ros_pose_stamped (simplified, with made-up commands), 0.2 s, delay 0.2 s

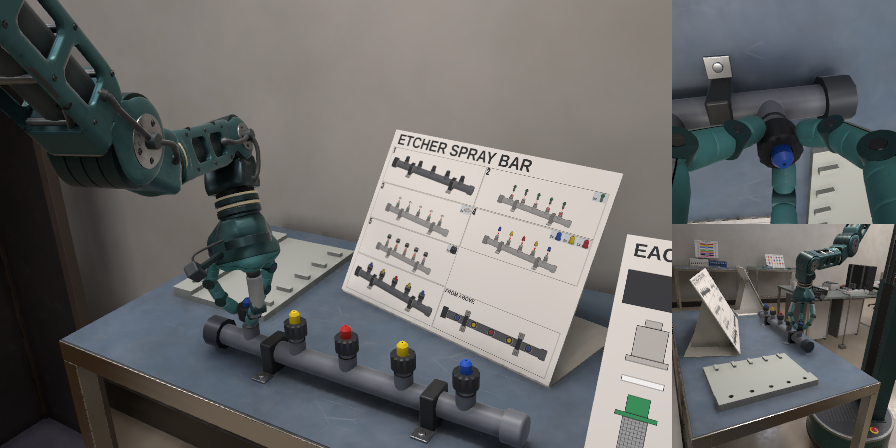R 412 325 92, 2 24 -97, 8 97 24, 26, tips 0 -24 152, 15 9 151, -19 11 152. Base. Camera 120 -509 556, 44 82 -37, 87 -49 -6
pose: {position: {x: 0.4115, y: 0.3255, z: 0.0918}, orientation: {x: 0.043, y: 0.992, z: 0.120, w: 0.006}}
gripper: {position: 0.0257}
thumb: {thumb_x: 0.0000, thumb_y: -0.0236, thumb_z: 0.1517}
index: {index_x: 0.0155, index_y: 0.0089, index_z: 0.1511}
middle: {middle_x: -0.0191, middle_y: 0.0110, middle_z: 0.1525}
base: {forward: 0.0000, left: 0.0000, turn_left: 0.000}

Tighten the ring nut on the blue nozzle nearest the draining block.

pose: {position: {x: 0.4119, y: 0.3254, z: 0.0925}, orientation: {x: 0.498, y: 0.859, z: 0.105, w: 0.060}}
gripper: {position: 0.0108}
thumb: {thumb_x: 0.0000, thumb_y: -0.0052, thumb_z: 0.1435}
index: {index_x: -0.0045, index_y: -0.0025, index_z: 0.1382}
middle: {middle_x: 0.0063, middle_y: -0.0036, middle_z: 0.1376}
base: {forward: 0.0001, left: 0.0000, turn_left: 0.000}
